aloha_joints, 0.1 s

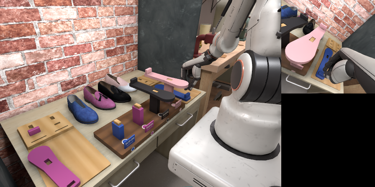R joints 59 18 129 63 35 -126, 394 -335 86, -2 1 -100, 100 -10 -2, 0, tips 22 59 176, 34 76 178, 9 74 178, -14 58 86, -30 57 78. Torso joints 508. Base. Camera 28 453 495, 60 -64 -48, -73 -68 0
[1.036, 0.311, 2.258, 1.103, 0.606, -2.204, 0.00, 0.022, 0.059, 0.176, 0.034, 0.076, 0.178, 0.009, 0.074, 0.178, -0.014, 0.058, 0.086, -0.030, 0.057, 0.078, 0.508, 0.000, 0.000, 0.000]

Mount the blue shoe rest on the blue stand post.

[0.970, 0.283, 2.241, 1.015, 0.482, -1.882, 0.38, 0.021, 0.024, 0.177, 0.035, 0.105, 0.179, 0.009, 0.111, 0.179, -0.014, 0.058, 0.089, -0.030, 0.057, 0.080, 0.508, 0.000, 0.000, 0.000]
